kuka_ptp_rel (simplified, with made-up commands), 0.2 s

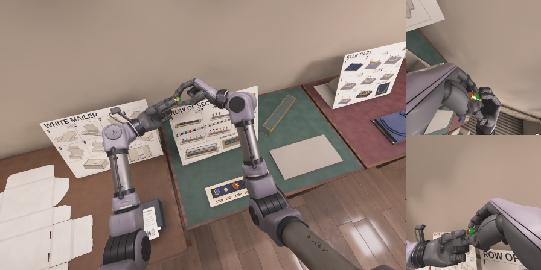R joints 30 -1 93 55 -64 16, 656 -67 383, 9 90 -43, 96 4 28, 12, tips 16 33 124, 22 60 125, 5 59 124, -12 43 55, -28 40 51. L joints 34 -10 75 68 -65 71, 659 -44 375, -1 -92 40, -72 28 63, 16, tips 15 -32 124, 22 -61 125, 5 -63 125, -12 -42 56, -27 -39 52. Torso joints 581. Base. Head -17 60. Camera 223 -20 877, 47 -15 -87, -30 -96 0

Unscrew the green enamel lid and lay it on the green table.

R: PTP_REL {A1 0.56, A2 2.54, A3 -3.36, A4 11.23, A5 2.40, A6 -14.67}
R: GRIP(0.0)
R: SET_thumb({thumb_x -0.4, thumb_y 0.3, thumb_z 0.0})
R: SET_index({index_x 0.0, index_y 0.1, index_z 0.2})
L: PTP_REL {A1 2.56, A2 0.55, A3 -2.08, A4 -1.16, A5 -4.93, A6 7.30}
L: GRIP(0.8)
L: SET_ring({ring_x -0.1, ring_y -1.1, ring_z -0.9})
